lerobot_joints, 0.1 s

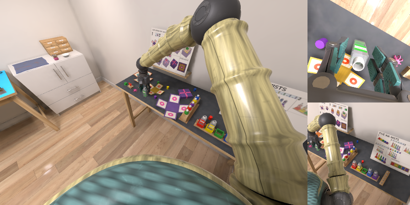R joints 123 -15 36 77 -29 -52 67, 766 229 66, 0 0 -100, 28 96 0, 54. Torso joints 595. Camera 128 17 624, 67 14 -73, 21 -98 0
{"j1.pos": 123.2, "j2.pos": -14.6, "j3.pos": 36.0, "j4.pos": 77.0, "j5.pos": -29.2, "j6.pos": -51.5, "j7.pos": 67.4, "grip.pos": 49, "t1.pos": 594.9}

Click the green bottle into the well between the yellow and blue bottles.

{"j1.pos": 123.2, "j2.pos": -14.6, "j3.pos": 36.0, "j4.pos": 77.1, "j5.pos": -29.1, "j6.pos": -51.5, "j7.pos": 67.4, "grip.pos": 13, "t1.pos": 594.8}
